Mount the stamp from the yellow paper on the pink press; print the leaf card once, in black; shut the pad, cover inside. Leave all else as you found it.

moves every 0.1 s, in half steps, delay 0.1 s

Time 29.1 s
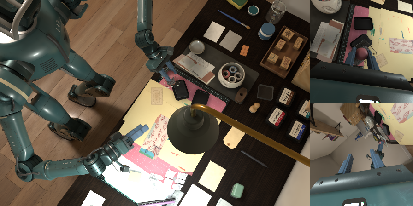C570 R496775331575509566466590527052e387804296 L524809395553576463443500418032e490755489

hold
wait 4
L522510484
L545520469
L556526460500502500500
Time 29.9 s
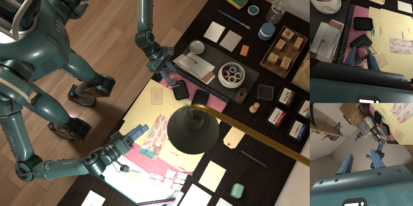C570 R496775331575509566466590527052e387804296 L526810394553576463443500418032e490756488

L551524464
L534530476e508508471
L516536490
L505532497
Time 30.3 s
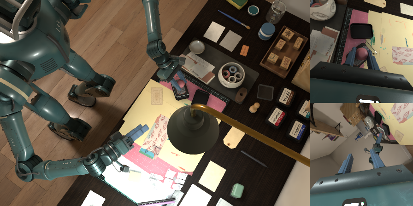C570 R496775331575509566466590527052e388805296 L536816387553576463442500418032e493758479

L500526500
L497518500
hold
hold
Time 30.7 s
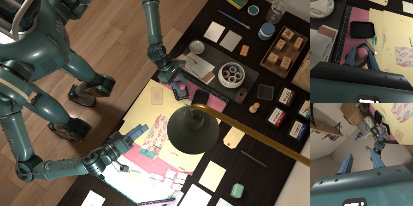C570 R496775331575509566466590527052e388805296 L537819386554575462442500418032e493760479

Re496492505 L497484500e500480500
L492452497503504502500
L477444474502516501500
L458462457500526500500
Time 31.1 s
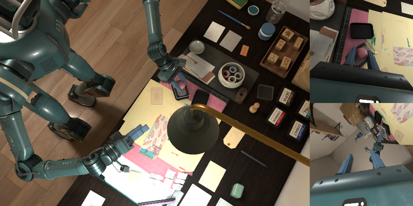C570 R496775331575509566466590527052e387803296 L536815386553576462441500419032e493757479

L449478445500532500500
L444486441500536500500
L444492441500536500500e504492475
L444494441500536500500e504488472
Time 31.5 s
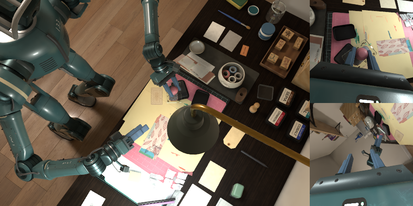C570 R496775331575509566466590527052e387804296 L526809375543576452425500434032e494755475

L444496441500536500500
L446494442500536500500
L445494444500536500500
L448496444500534500500
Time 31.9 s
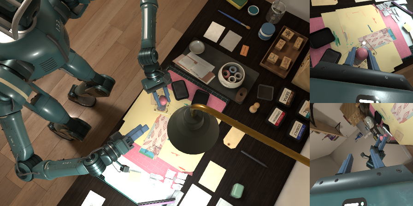C570 R496775331575509566466590527052e387804296 L514808363528576442410500456032e494753468

L462512448500526500500
L479524456500516500500
L491520473497508500500
hold
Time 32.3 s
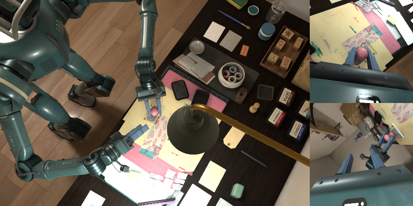C570 R496775331575509566466590527052e387804296 L506810351516577438403500475032e495756460

L502500501500500500500
hold
L500500500
hold
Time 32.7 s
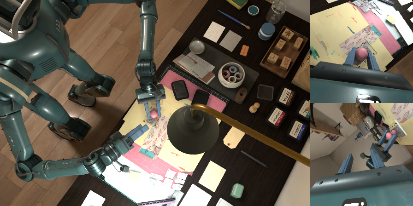C570 R496775331575509566466590527052e387804296 L506811350515576437403500476032e495756459

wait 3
L508510473
L516522447e496510443
L520530432500502500500
L522530433
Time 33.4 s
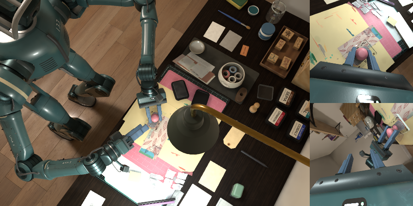C570 R496775331575509566466590527052e387804296 L507813345515576437403500476032e494758453

L518534448498502499500
L512536466
L505536484
L502532494
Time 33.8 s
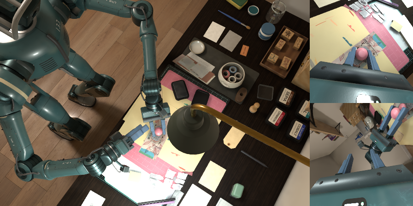C570 R496775331575509566466590527052e387804296 L511821334514576437403500478032e492763441

L502530501
L500536503
L499538504
hold
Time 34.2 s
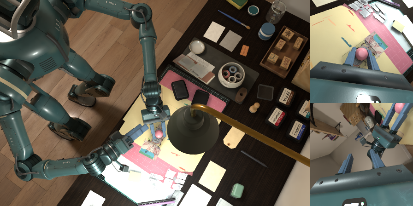C570 R495774331575509566466590527052e387804296 L511823332515574435403500478032e491766440

L499540504
hold
hold
L499512504
L499486507
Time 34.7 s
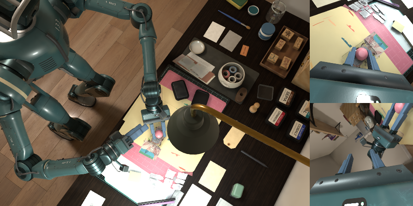C570 R495775331575509566466590527052e387804296 L511823332515574434403501478032e492766440

L495460516
L491440528
L484452553500498500500
L480470571e512464573
